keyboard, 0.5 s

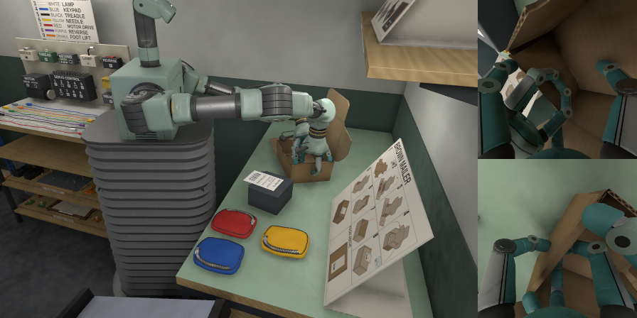R 274 603 978, -1 100 2, -14 -2 99, 4, tips 0 -18 133, 5 2 132, -5 2 132. L 270 577 999, 11 72 -69, -10 69 71, 131, tips 0 74 146, 64 -37 146, -63 -36 148. Base. Camera 645, 0 49 87, 100 -1 0

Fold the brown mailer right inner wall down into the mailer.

R> r1 s1 k1 z10 L> x2 thumb 0 -5 2 index -2 -10 -1 middle -4 -11 -5
